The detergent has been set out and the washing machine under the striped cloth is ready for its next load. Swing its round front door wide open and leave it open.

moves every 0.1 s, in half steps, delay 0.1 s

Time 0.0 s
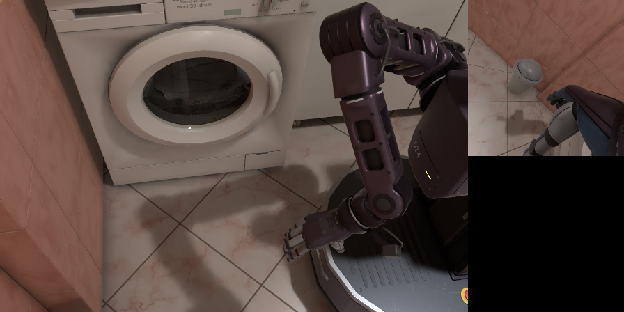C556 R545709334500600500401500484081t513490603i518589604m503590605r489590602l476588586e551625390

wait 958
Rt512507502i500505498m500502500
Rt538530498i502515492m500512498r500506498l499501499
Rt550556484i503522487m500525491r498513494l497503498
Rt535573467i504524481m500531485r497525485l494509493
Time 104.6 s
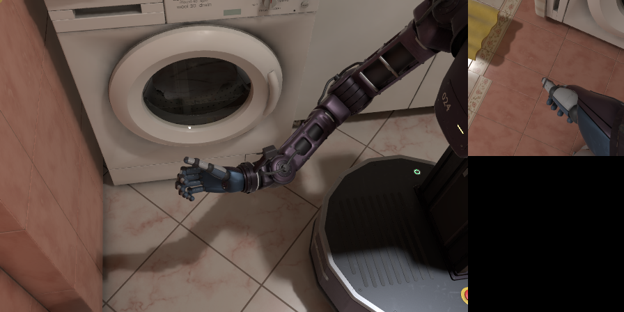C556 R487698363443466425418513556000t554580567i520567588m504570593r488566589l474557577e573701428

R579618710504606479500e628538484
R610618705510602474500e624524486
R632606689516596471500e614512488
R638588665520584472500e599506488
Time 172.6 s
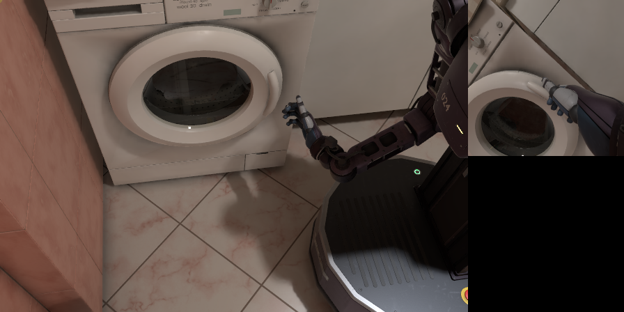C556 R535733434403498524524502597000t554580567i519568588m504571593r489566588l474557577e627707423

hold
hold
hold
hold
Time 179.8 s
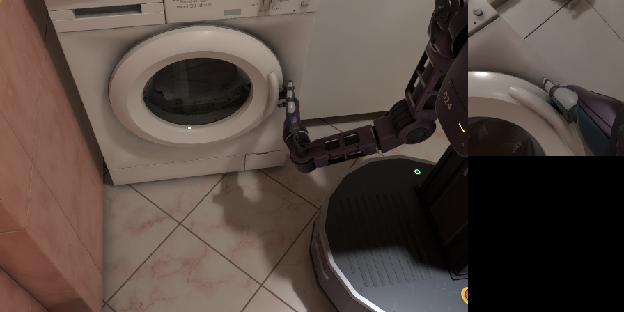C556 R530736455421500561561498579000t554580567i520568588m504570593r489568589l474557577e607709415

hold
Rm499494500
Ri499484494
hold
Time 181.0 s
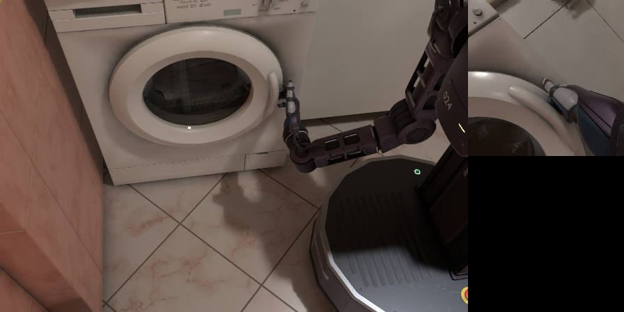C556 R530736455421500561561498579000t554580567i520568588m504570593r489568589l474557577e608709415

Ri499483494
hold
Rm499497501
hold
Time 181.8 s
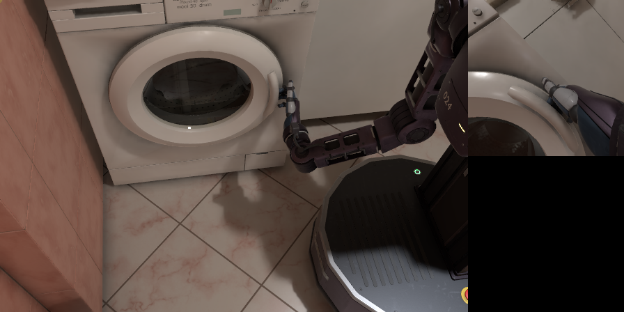C556 R530736455421500561561498579000t554580567i520568588m504570593r489568589l474557577e608709415

hold
Rm499498502
hold
Rm499499502
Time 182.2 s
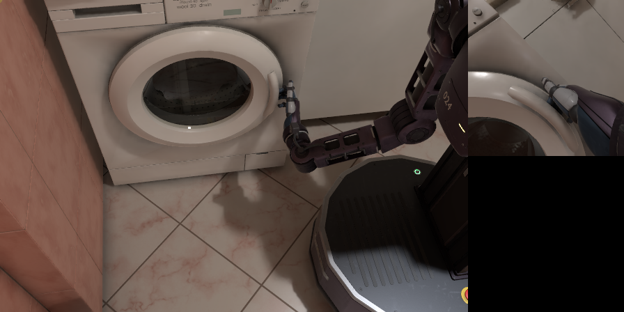C556 R530736455421500561561498579000t554580567i520568588m504570593r489568589l474557577e608709415

R476496474
R475496463i499482493
R473496453e485496470
R474496444r501478489e483496461
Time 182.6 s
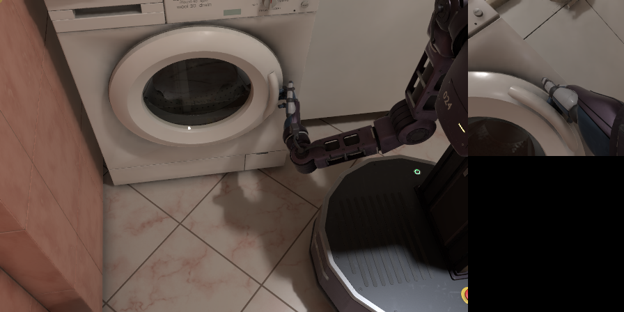C556 R530736454421500561561498579000t554580567i520569588m504570594r489568589l474557577e608709415

R498500510500500500500m500499501e500502511
hold
Ri499489495m500506503
Ri500505502r499503503
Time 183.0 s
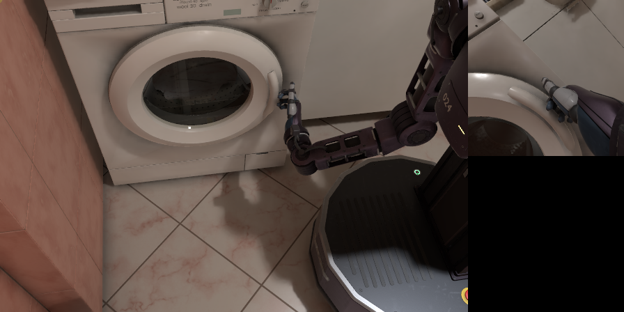C556 R530737454421501562562498579000t554580567i519551582m504574594r490547579l474557577e608709414

R497498499i500513505m500496500r499513508
Ri501513505m500495500r499513507
Ri501510503m500495499r500510505
R496498500i501508503m500495499r500508504
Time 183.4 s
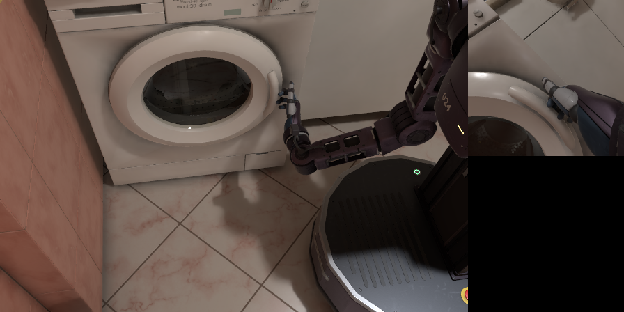C556 R531737454421501562562498579000t554580567i519563586m504573595r489558586l474557577e608709414

Ri500507503r500509503
R493498499i500505502m500495499r500510503
Ri500500501r499510503
Ri500498500m501494498r499508504
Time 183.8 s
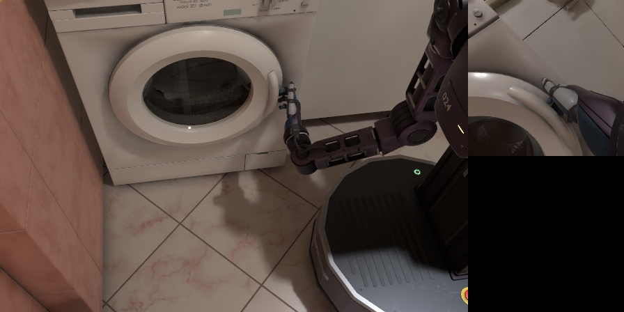C556 R531737454421501562562498579000t554580567i520570589m504572594r489566587l474557577e608709414

Ri500497499r500502502
Rr500497500
Rr500495499
R496498495m500494499
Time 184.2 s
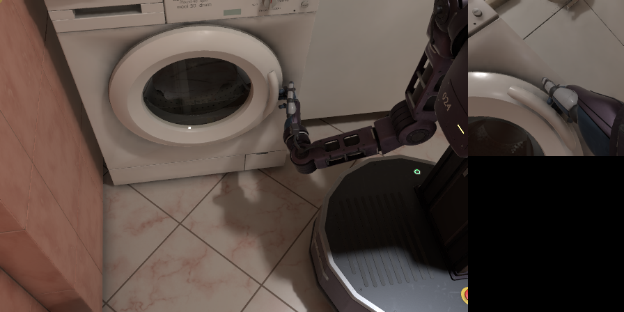C556 R530737454421501562562498579000t554580567i520569588m504572593r489569590l474557577e608709414

Ri500498500r500497499
hold
Rr501496499
Rr501496499
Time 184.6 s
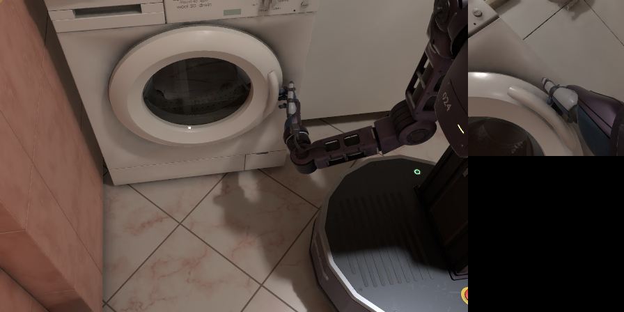C556 R531737454421501562562498579000t554580567i520568588m504571593r488568589l474557577e608709415

Ri499498500
Rm500494498r500496499
Ri499498499r500495499
hold
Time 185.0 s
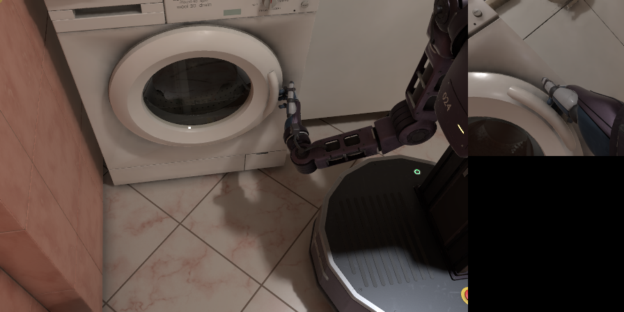C556 R531737454421501562562498579000t554580567i519568588m504571593r489567589l474557577e608709415

Ri500498499
Ri500498500m500494499r501495499
hold
Rr501494499
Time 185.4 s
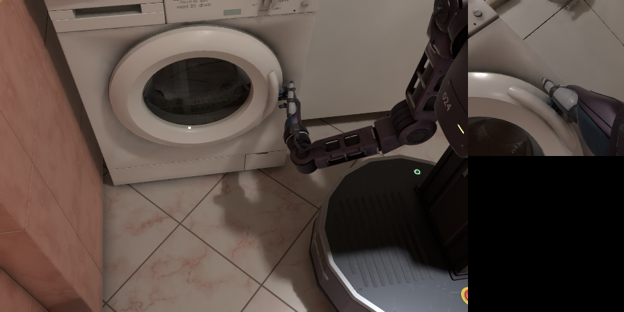C556 R531737454421501562562498579000t554580567i519567588m504571593r489567589l474557577e608709415

Ri501498500
R493498494
Rr500494498
hold
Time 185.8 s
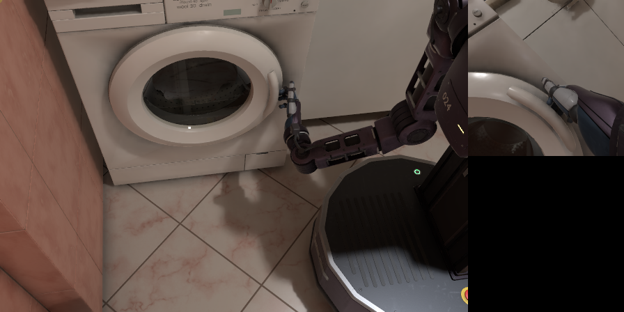C556 R531737454421501562562498579000t554580567i520567588m504570593r489567589l474557577e608709415

Ri500499500
hold
hold
hold
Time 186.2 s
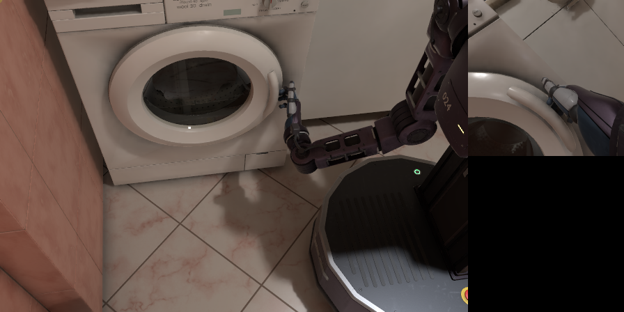C556 R531737455421501562562498579000t554580567i520567588m504570593r489566588l474557577e608709415

Ri499500501m500495499r501495499
hold
Rr501495500
hold
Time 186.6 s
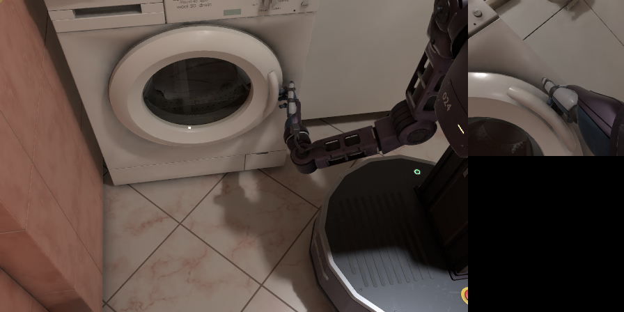C556 R531737454421501562562498579000t554580567i519567588m504570593r489566588l474557577e608709415

hold
Rm501495499
hold
Ri500500499
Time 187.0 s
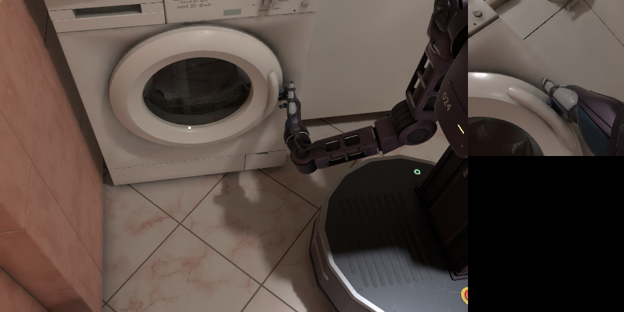C556 R531737454421501562562498579000t554580567i519567589m504570593r489566589l474557577e608709415

Rm500496498r500494500
Ri501500499
hold
hold
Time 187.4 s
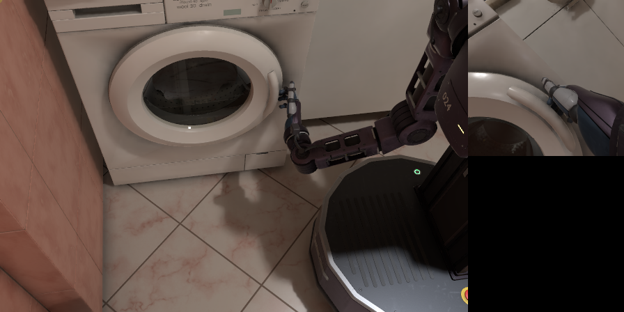C556 R531737454421501562562498579000t554580567i519567588m504571593r489566589l474557577e608709414

hold
hold
hold
Rm499496499
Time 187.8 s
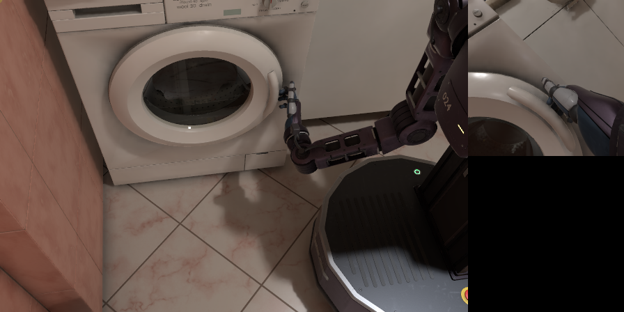C556 R531737454421501562562498579000t554580567i520567588m504570593r489566589l474557577e608709414

hold
hold
hold
hold
